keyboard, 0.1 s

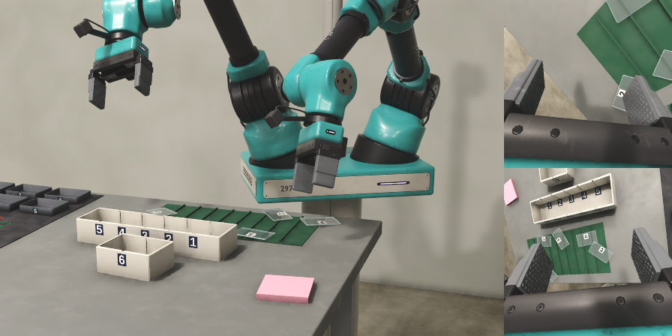R -254 203 1440, 1 77 -64, -89 30 34, 94. L 109 350 1323, -18 90 -40, -29 34 90, 94. Camera 445, 0 24 97, 100 0 0

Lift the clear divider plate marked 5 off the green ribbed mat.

L> a10 f4 s1 i2 q5 j2
